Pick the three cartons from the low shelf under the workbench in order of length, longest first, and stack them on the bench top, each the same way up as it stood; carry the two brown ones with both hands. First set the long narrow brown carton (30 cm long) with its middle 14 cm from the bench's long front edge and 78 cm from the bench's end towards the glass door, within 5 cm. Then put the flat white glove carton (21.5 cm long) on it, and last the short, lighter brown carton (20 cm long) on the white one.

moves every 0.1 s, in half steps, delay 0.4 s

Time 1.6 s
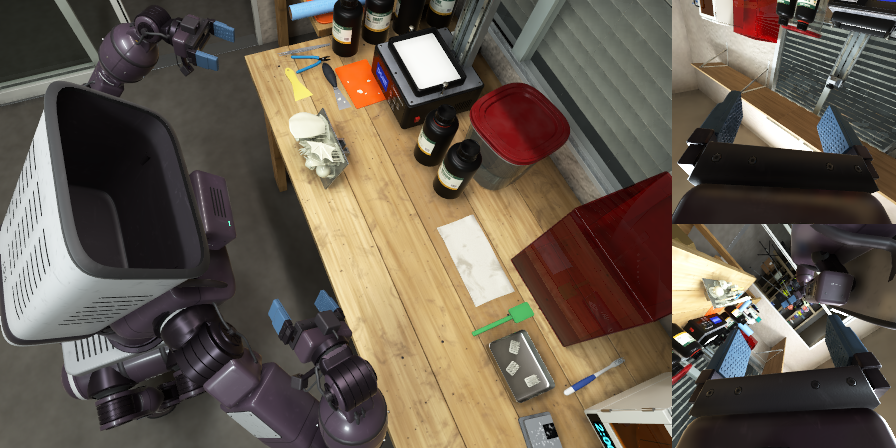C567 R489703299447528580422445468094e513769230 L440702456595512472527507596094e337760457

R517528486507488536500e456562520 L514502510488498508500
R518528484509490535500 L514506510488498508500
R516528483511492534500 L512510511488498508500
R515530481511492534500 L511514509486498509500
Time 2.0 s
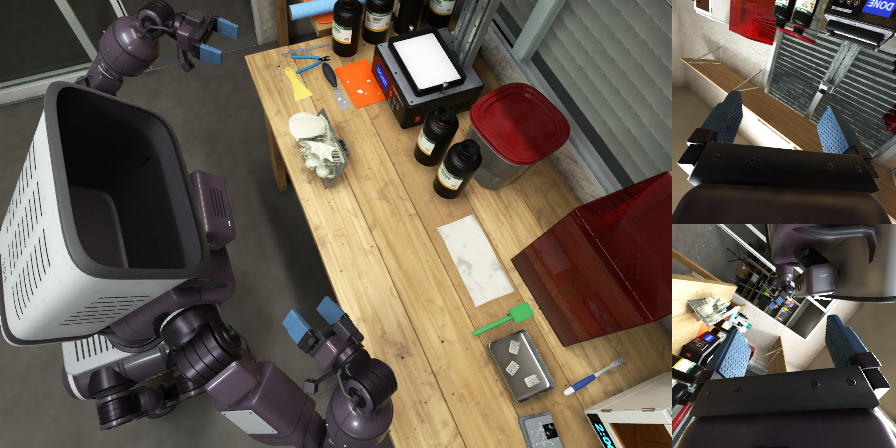C567 R493709297434509575443429458094e506783234 L442702458595515472525515596094e336755459

R515532481509492537500 L513514509486498509500
R514532479509494537500 L513518509486496509500
R512530478511496536500 L513524509486496509500
R511530476511498536500 L513530509484496509500
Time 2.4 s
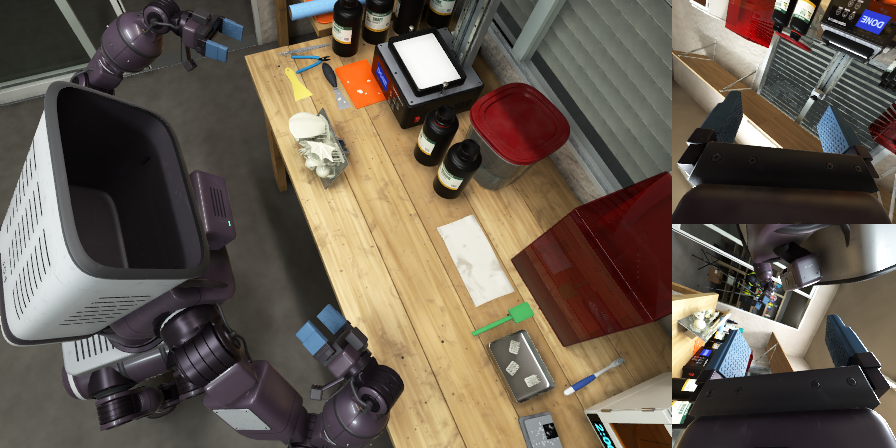C567 R496715293430487570465421450094e495795237 L445703461594518472523526594094e336751460

R511532474511500536500 L513534509485496511500
R510530472511502536500 L510538505485496511500
R510530470511504536500 L507542504483494512500
R509530468511504536500e419524508 L507548504483494512500
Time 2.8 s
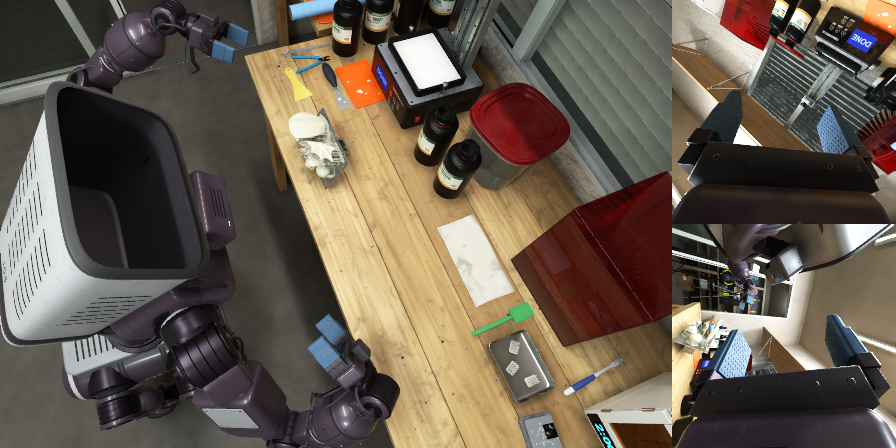C567 R499722288434463565489419443094e481806239 L448708462594521472519537591094e336749460

R509528468511506536500e417520509 L507550502483494512500
R507528469509508535500e418514504 L506554500483494512500
R505526467507510536500e416508500 L503560497481494512500
R507526467505510536500 L501564496479494513500
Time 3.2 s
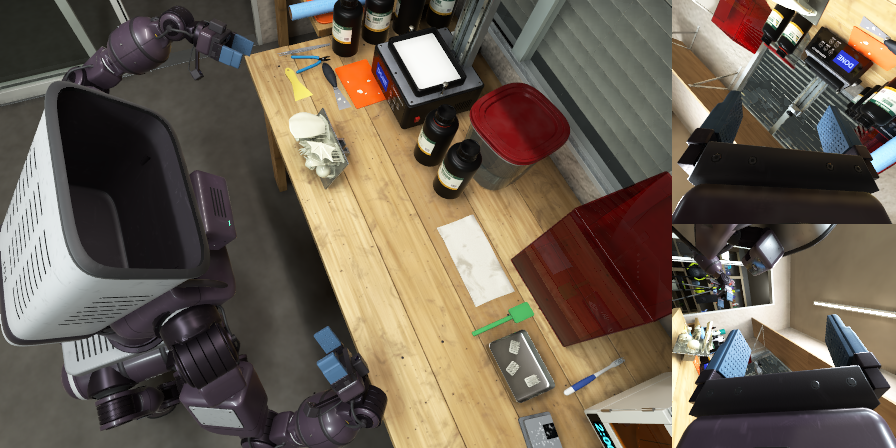C567 R501728282448442562509424436094e464812240 L450716464593525472512549586094e334747459

R507526469505512536500 L499566496479494515500
R508524470505514536500 L496568493481494514500
R508524470505516536500 L495570491481492512500
R508524472502516535500 L492572488479492513500
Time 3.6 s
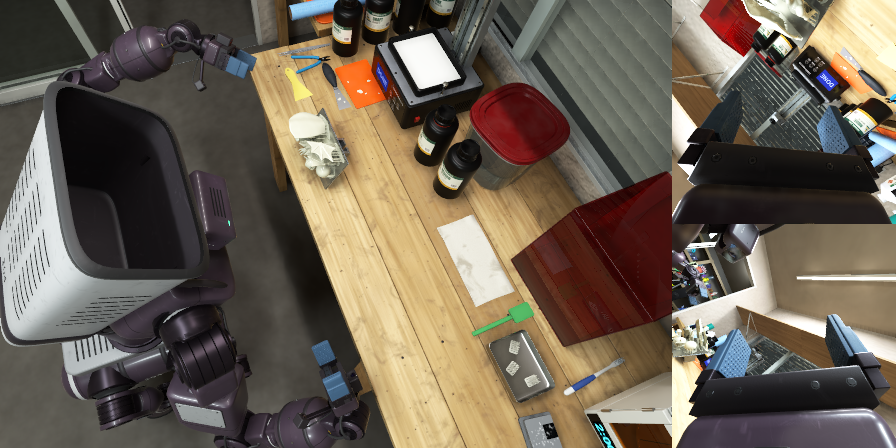C567 R503734275469427561524432430094e447815241 L451728463591529472504561579094e331747457

R509524474500516535500 L493572485479492513500
R510522478499514532500 L493566485481494512500
R509518483500512527500 L493558485483494512500
R507514489500508519500 L495538489488496508500
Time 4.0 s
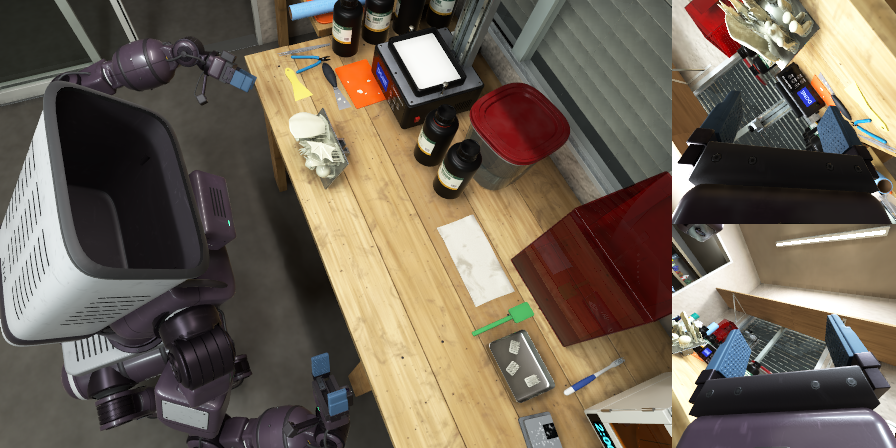C567 R504739269496420560533442425094e430814241 L450742462590534472494572569094e328747453

R503506495 L496518495
hold
hold
R500500500501502502500 L499502498
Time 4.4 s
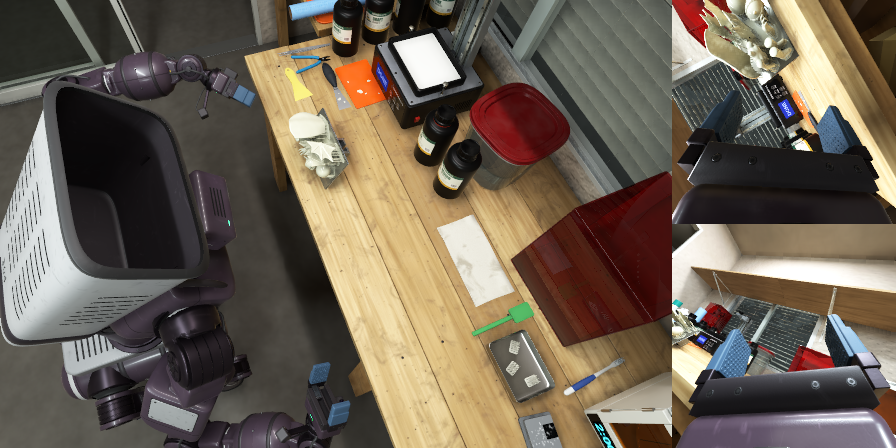C567 R506744265519422559537450422094e417811239 L449755459588538472485580558094e325746450

R503508497499506509500 L498518494495498504500
R508516493499508517500 L496536489489496505500
R511522488497512526500 L494552481484496509500
R515528487497516530500 L493564477481494512500
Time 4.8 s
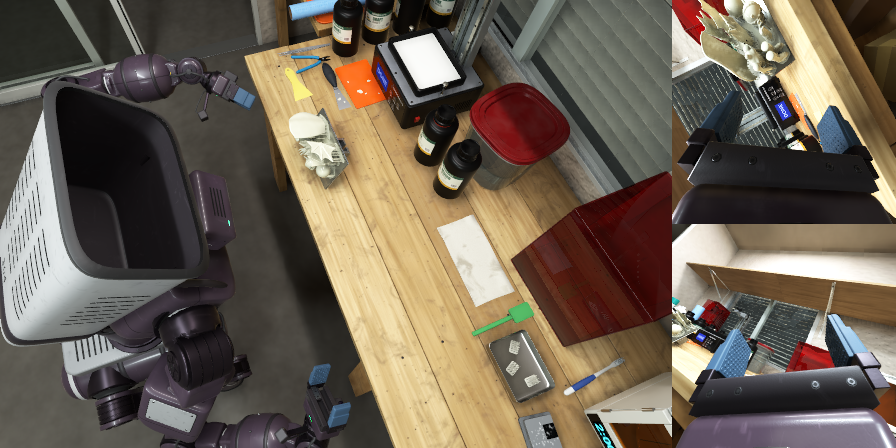C567 R506744264521422559538450422094e416810238 L449757459588538471484580557094e325746450

R517534488497518532500 L492568475479494513500
R519540492498518534500 L494570475477494513500
R520542496498516534500e460480498 L494568473477494513500
R518544497498516534500 L496568472479496513500
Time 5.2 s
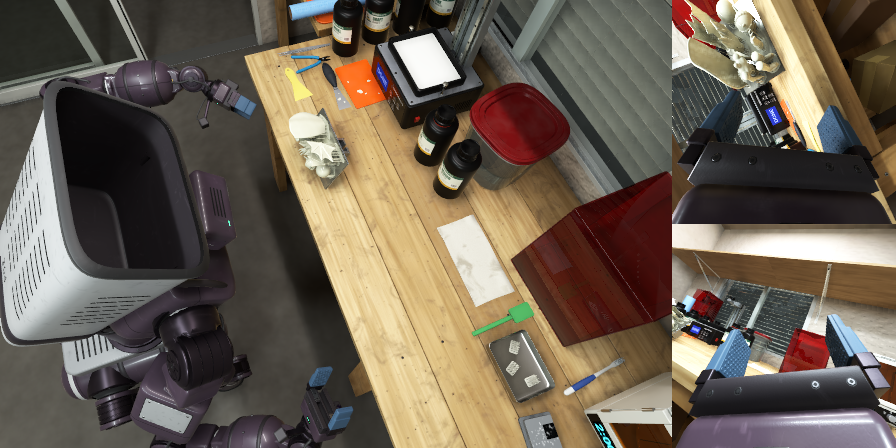C567 R508748262536427558539455420094e410808237 L448765456587540470478584550094e324746449

R518550499495518533500 L498568471479496515500
R518556503495518533500 L499568471479496515500
R519560507498516534500 L501566468479496515500
R517562509498516534500 L503568470479496515500
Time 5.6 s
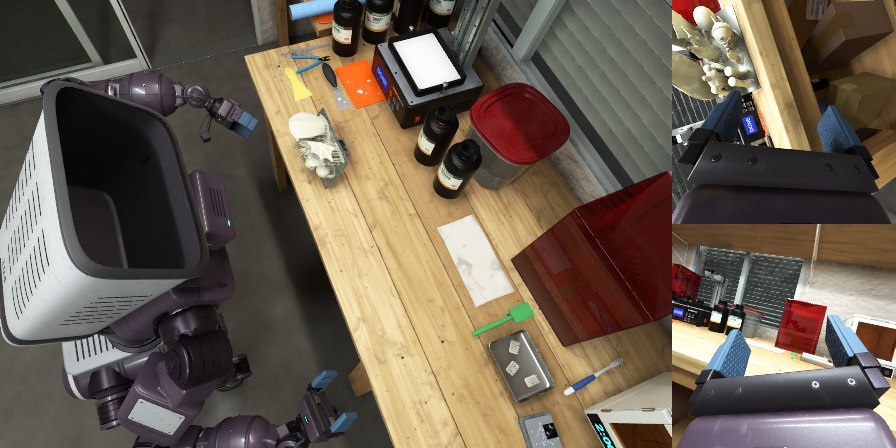C567 R512756261559439553538463415094e401804236 L447779450584543467469589534094e324746449

R514566512497516532500 L505568469482496516500
R510570518497514532500 L506566471482496516500
R507576523498514534500 L508564470482496516500
R505580530498512536500 L510566472482496516500
